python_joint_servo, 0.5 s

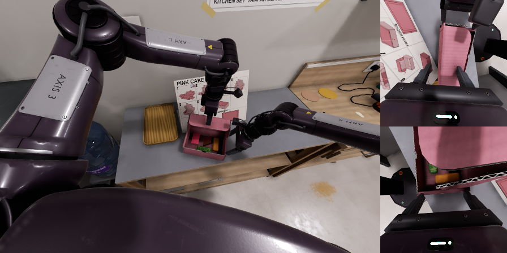R joints 91 46 -114 102 -46 11 56, 467 -111 79, 0 43 -90, 100 0 0, 99. L joints 112 7 -115 82 -71 25 74, 513 10 205, 0 0 -100, -100 0 0, 65. Torso joints 755. Base. Head 13 54. Camera 125 14 656, 57 13 -81, 22 -98 0
right.servo_j([1.592, 0.809, -1.998, 1.774, -0.798, 0.191, 0.975])
right.gripper.move(0.099)
left.servo_j([1.954, 0.131, -2.013, 1.433, -1.231, 0.430, 1.291])
left.gripper.move(0.065)
torso.move(0.755)
base.move(0.000, 0.000, 0.000)
head.move(0.220, 0.949)

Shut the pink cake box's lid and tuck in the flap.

right.servo_j([1.583, 0.798, -2.006, 1.765, -0.795, 0.176, 0.971])
left.servo_j([1.884, 0.189, -2.001, 1.638, -1.180, 0.282, 1.438])
left.gripper.move(0.050)
